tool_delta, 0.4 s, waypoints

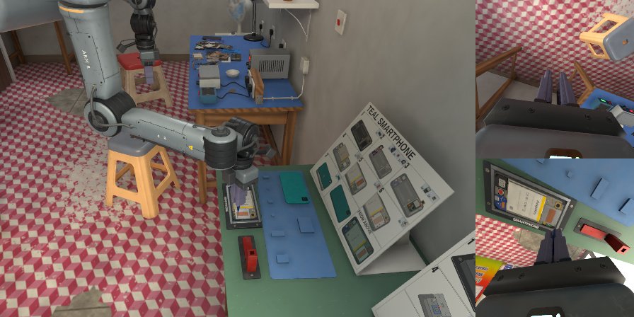R 20 635 703, 0 100 0, 61 0 -79, 7. L -325 530 1259, 0 100 -1, -31 1 95, 15. Base. Camera 721, 2 58 82, 100 -3 0

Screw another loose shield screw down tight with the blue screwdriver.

R499499503500500503493 L500500500 B500500500
